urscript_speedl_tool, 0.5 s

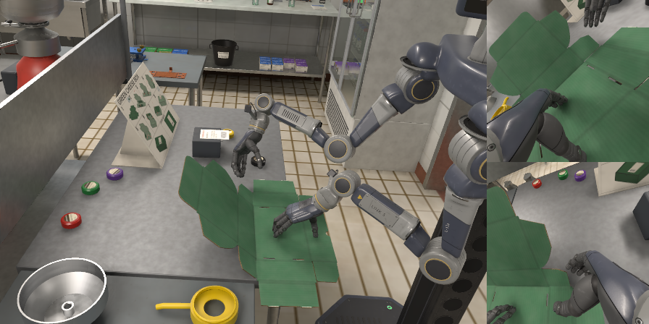R 63 749 1159, 25 59 -77, -82 55 15, 68, tips 15 5 125, 21 88 125, 4 88 125, -12 89 122, -28 90 109. L 210 822 936, 2 100 0, 99 -2 -15, 96, tips 15 12 123, 21 -105 125, 4 -106 125, -13 -107 122, -28 -104 102. Base. Camera 840, 3 53 85, 100 -6 0

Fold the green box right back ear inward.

speedl(in_tool([-0.009, -0.047, 0.107, -0.01, 0.00, 0.00]), a=5) # right
rq_move(0) # right
set_thumb([0.000, -0.034, -0.001]) # right
set_index([0.000, 0.036, -0.001]) # right
set_middle([0.000, 0.039, 0.000]) # right
set_ring([0.000, 0.036, 0.000]) # right
set_little([0.000, 0.029, -0.013]) # right
speedl(in_tool([-0.001, 0.000, 0.000, 0.00, 0.00, 0.00]), a=5) # left
rq_move(0) # left
set_thumb([0.000, 0.000, 0.000]) # left
set_index([0.000, 0.000, 0.000]) # left
set_middle([0.002, -0.003, 0.001]) # left
set_ring([0.000, 0.000, 0.000]) # left
set_little([0.000, 0.000, 0.000]) # left
set_base([0.000, 0.000, 0.000])
